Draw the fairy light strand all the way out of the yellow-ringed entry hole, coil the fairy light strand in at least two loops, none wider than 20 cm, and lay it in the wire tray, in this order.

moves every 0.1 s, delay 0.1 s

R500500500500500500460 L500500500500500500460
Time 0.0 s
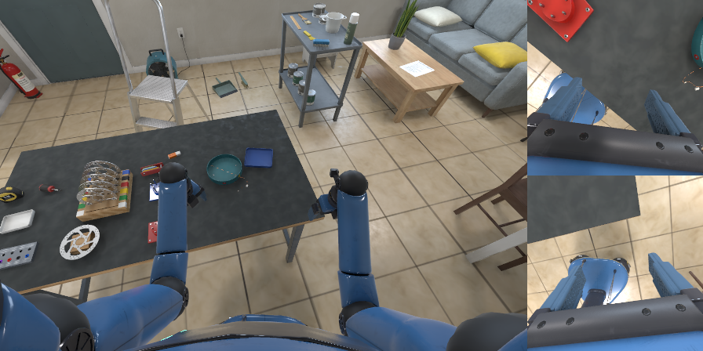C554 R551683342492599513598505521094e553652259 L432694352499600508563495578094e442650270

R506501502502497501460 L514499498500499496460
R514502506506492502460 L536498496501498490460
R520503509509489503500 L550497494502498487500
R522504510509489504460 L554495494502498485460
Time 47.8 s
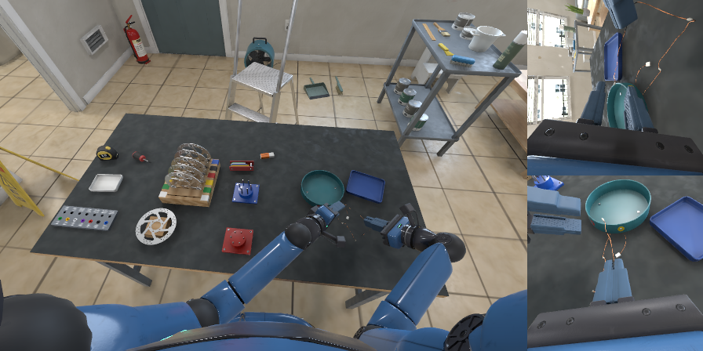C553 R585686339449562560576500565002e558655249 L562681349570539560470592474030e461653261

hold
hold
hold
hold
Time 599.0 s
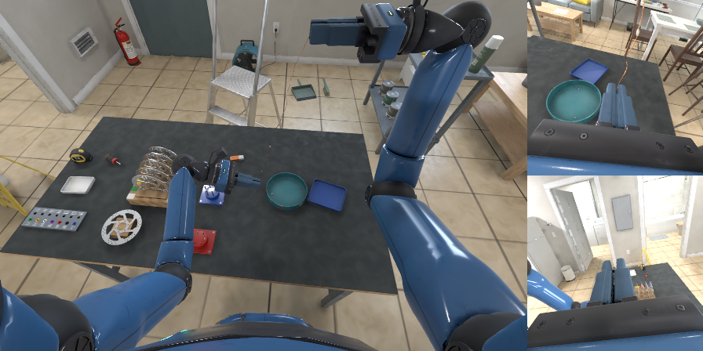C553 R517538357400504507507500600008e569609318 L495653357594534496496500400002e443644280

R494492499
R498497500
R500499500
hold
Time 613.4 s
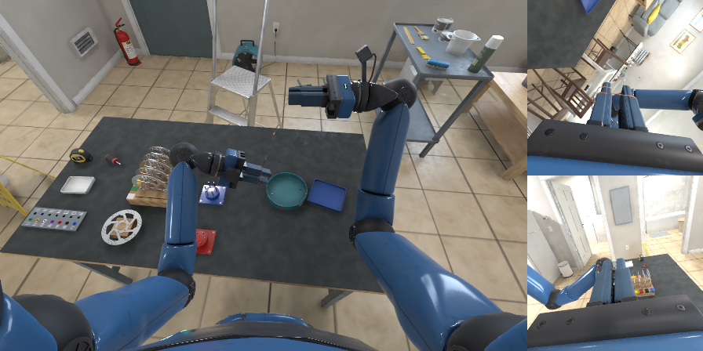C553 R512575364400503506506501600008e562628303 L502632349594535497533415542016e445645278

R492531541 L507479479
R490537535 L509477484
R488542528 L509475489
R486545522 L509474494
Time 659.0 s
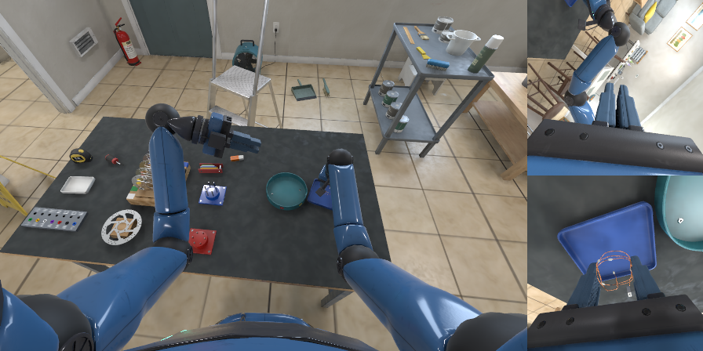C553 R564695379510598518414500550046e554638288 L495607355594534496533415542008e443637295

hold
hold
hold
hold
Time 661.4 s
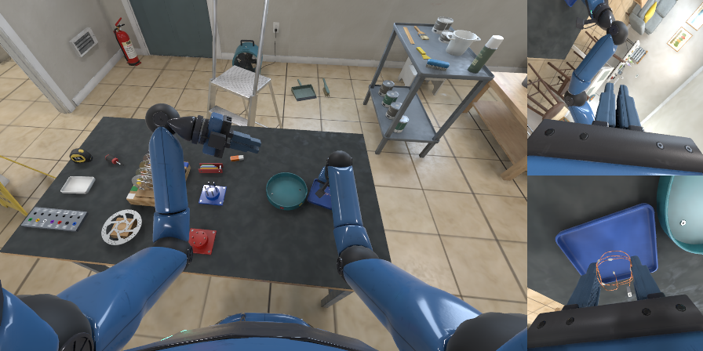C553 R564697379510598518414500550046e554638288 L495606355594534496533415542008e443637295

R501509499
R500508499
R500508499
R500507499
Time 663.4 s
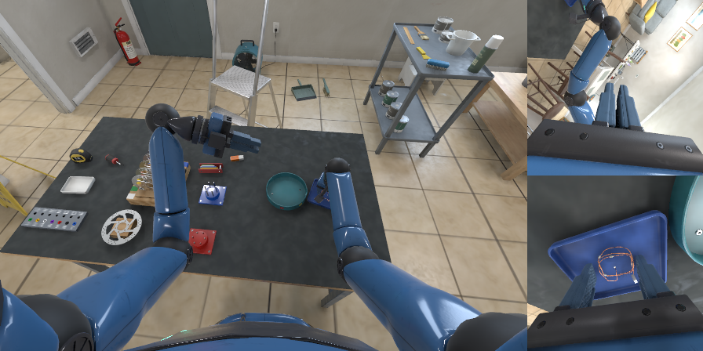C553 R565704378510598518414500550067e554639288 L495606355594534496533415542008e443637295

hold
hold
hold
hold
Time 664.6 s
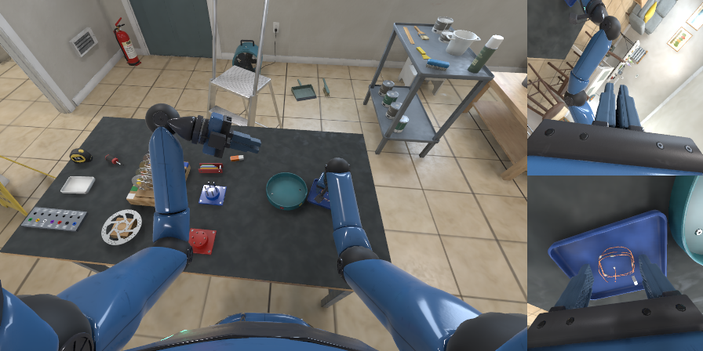C553 R565704378510598518414500550068e554639288 L495606355594534496533415542008e443637295

hold
hold
hold
hold
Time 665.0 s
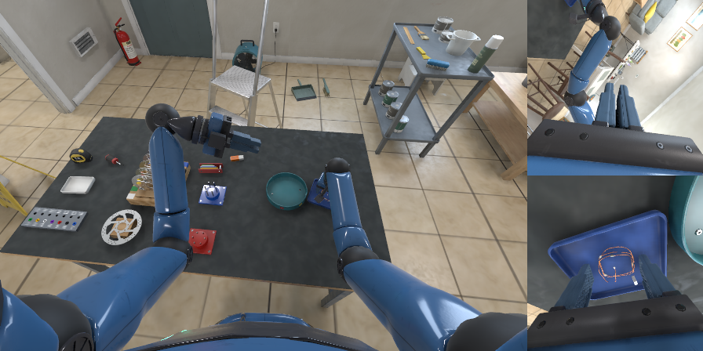C553 R565704378510598518414500550068e554639288 L495606355594534496533415542008e443637295

hold
R500484500 L500500499500500500540
R500467499 L500500499500500500540
R501462497 L500499500501500500540
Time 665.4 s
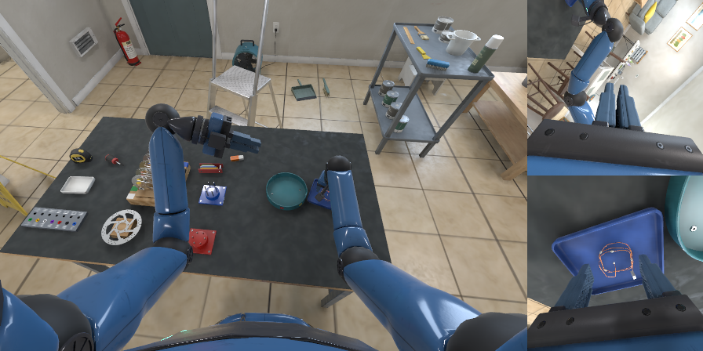C553 R565699378510598518414500550068e554639288 L495607355594534496533415542008e443637295

R501464493499500500500 L500499500501500500540
R501466488498500501500 L500500499500500500540
R502467483497500501500 L500500499500500500527
R503468480497500501500
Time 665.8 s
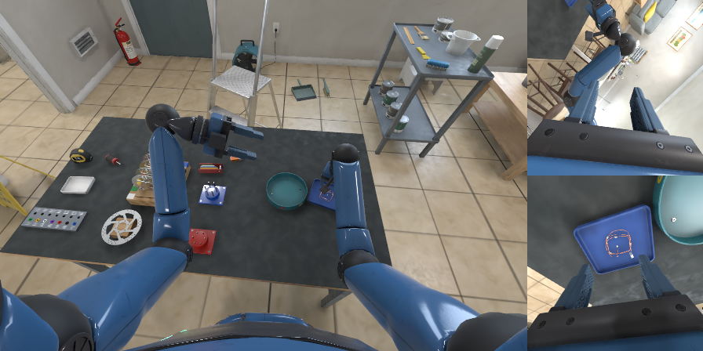C553 R565683374509598517413500550068e555640286 L495607355594534497533415541053e443637295

R504469479497501501500
R503469479497501501500
R503471480497500501500
R502482488498500501500
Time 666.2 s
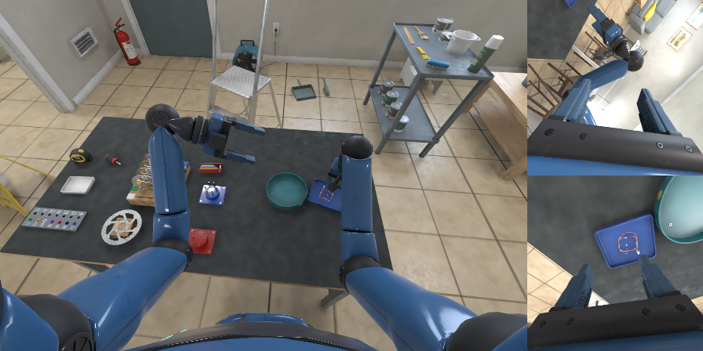C553 R566669365508599513414500551068e555641284 L495606355594534497533415541070e443637295

hold
hold
R500500500
hold
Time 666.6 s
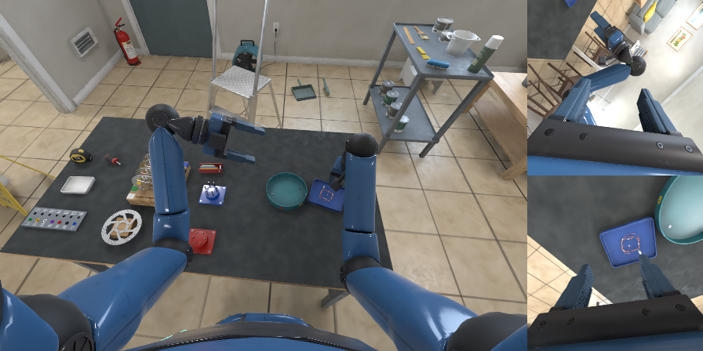C553 R567667363507599512414500551068e556641283 L495606355594534497533415541070e443637295

hold
hold
hold
hold
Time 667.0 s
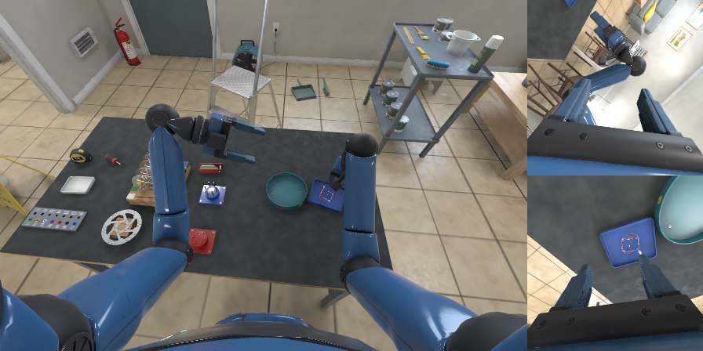C553 R566667363507599512414500551068e556641284 L495606355594534497533415541070e443637295

hold
hold
hold
hold
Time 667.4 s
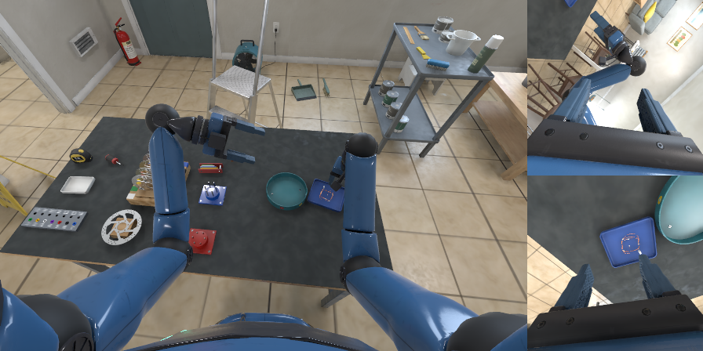C553 R566667363507599512414500551068e556641283 L495607355594534497533415541070e443637295

hold
hold
hold
hold
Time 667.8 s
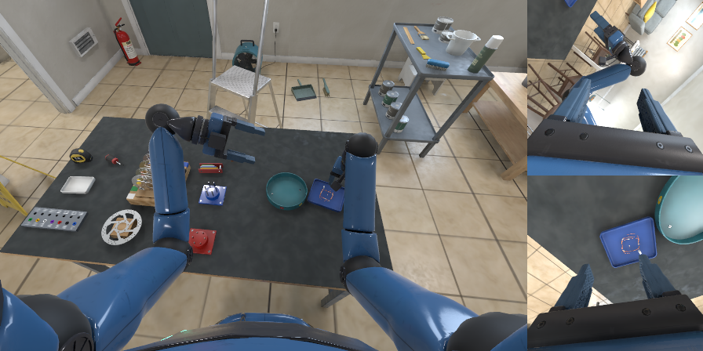C553 R566667363507599512414500551068e556641284 L495606355594534497533415541070e443637295

hold
hold
hold
hold
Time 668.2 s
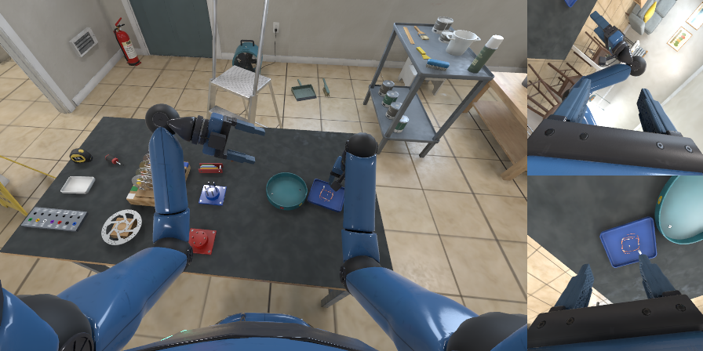C553 R566667363507599512414500551068e556641284 L495606355594534497533415541070e443637295

hold
hold
hold
hold
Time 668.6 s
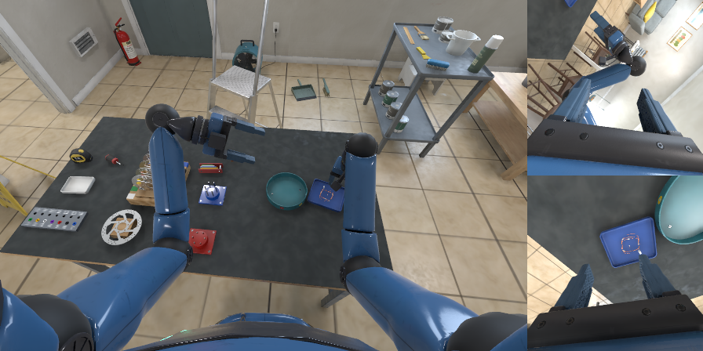C553 R566667363507599512414500551068e556641283 L495606355594534497533415541070e443637295

hold
hold
hold
hold
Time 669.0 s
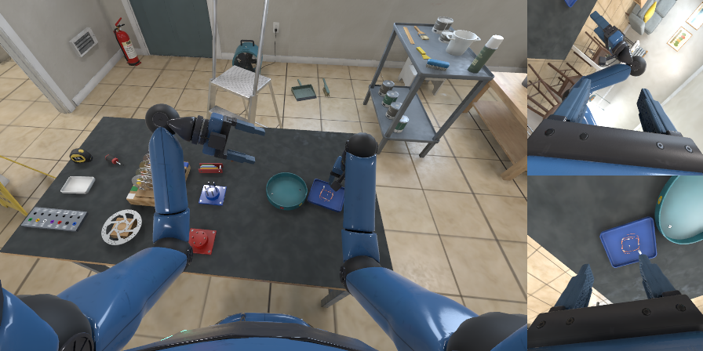C553 R566667363507599512414500551068e556641283 L495606355594534497533415541070e443637295

hold
hold
hold
hold
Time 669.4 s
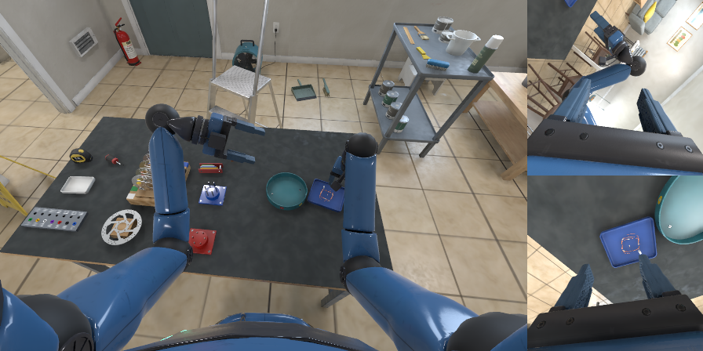C553 R566667363507599512414500551068e556641283 L495606355594534497533415541070e443637295

hold
hold
hold
hold
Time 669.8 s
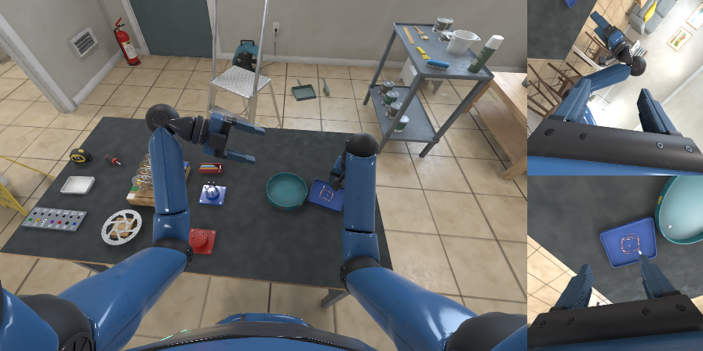C553 R566667363507599512414500551068e556641283 L495606355594534497533415541070e443637295

hold
hold
hold
hold
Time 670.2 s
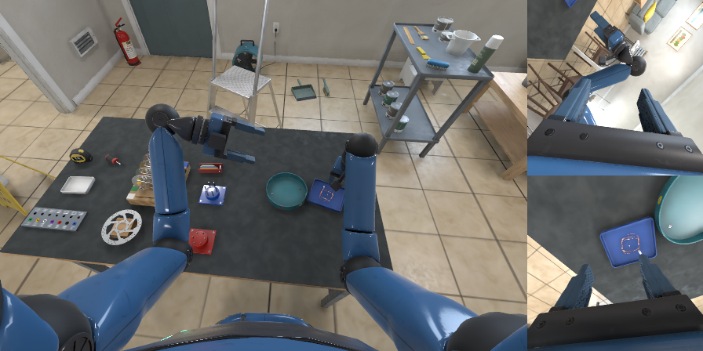C553 R566667363507599512414500551068e556641283 L495606355594534497533415541070e443637295

hold
hold
hold
hold
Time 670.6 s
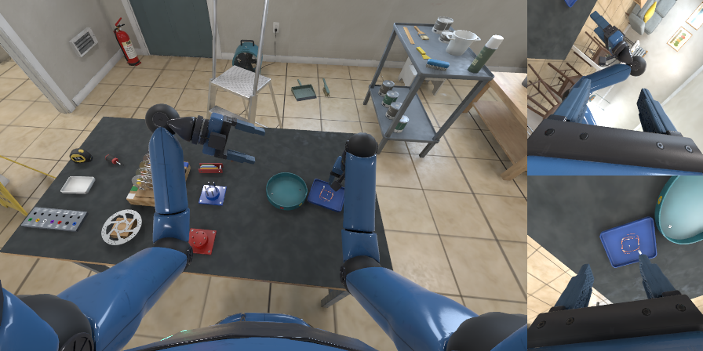C553 R566667363507599512414500551068e556641283 L495606355594534497533415541070e443637295

hold
hold
hold
hold
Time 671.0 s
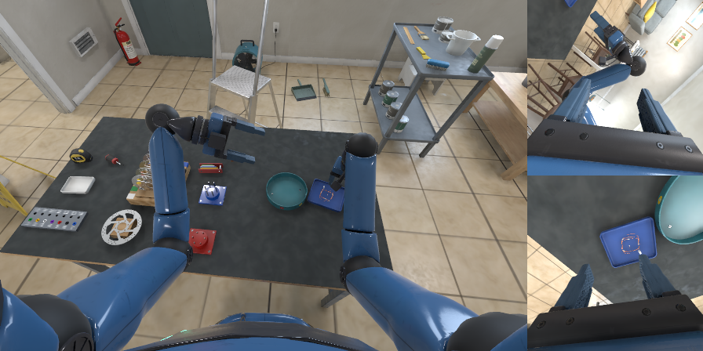C553 R566667363507599512414500551068e556641283 L495606355594534497533415541070e443637295

hold
hold
hold
hold
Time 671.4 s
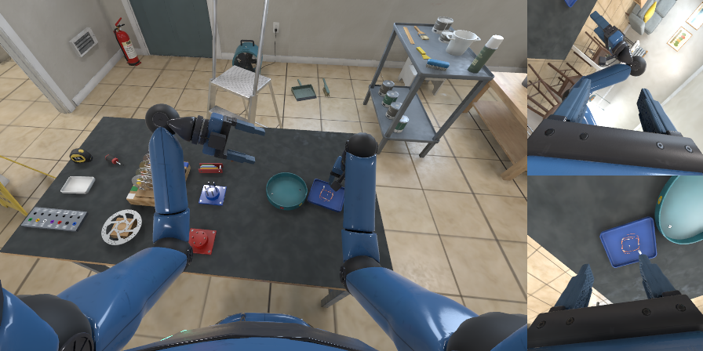C553 R566667363507599512414500551068e556641283 L495606355594534497533415541070e443637295

hold
hold
hold
hold
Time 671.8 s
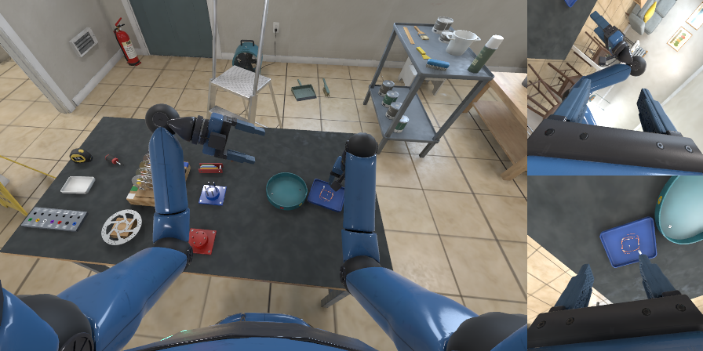C553 R566667363507599512414500551068e556641283 L495606355594534497533415541070e443637295

hold
hold
hold
hold
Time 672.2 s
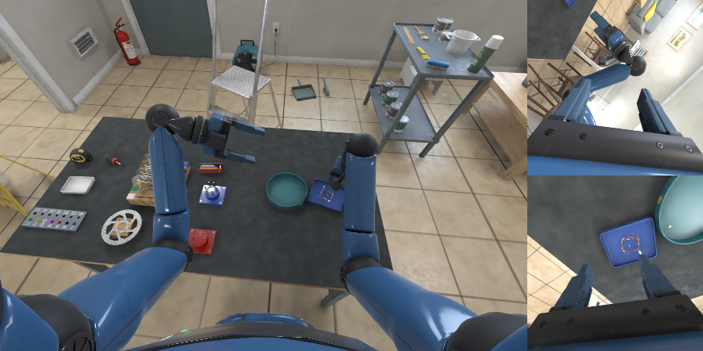C553 R566667363507599512414500551068e556641283 L495606355594534497533415541070e443637295

hold
hold
hold
hold
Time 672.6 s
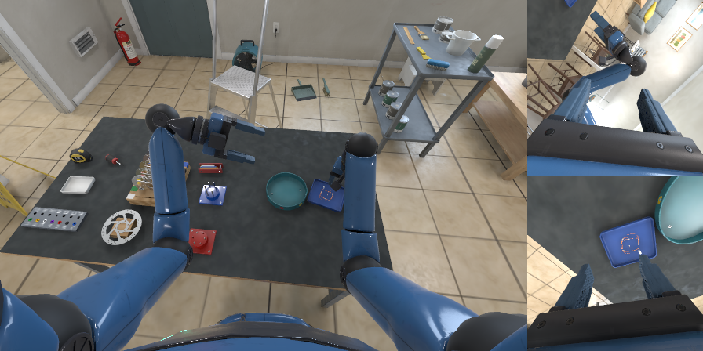C553 R566667363507599512414500551068e556641283 L495606355594534497533415541070e443637295

hold
hold
hold
hold
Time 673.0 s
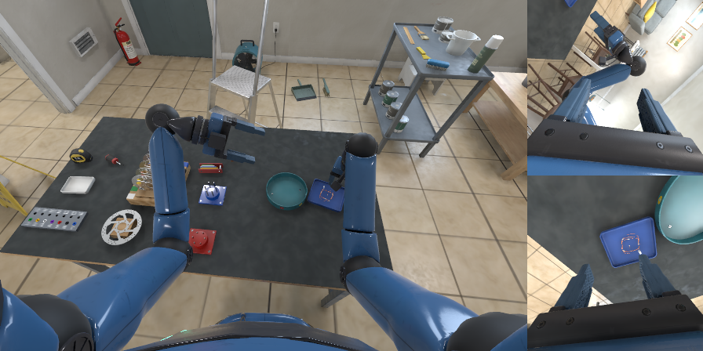C553 R566667363507599512414500551068e556641283 L495606355594534497533415541070e443637295

done
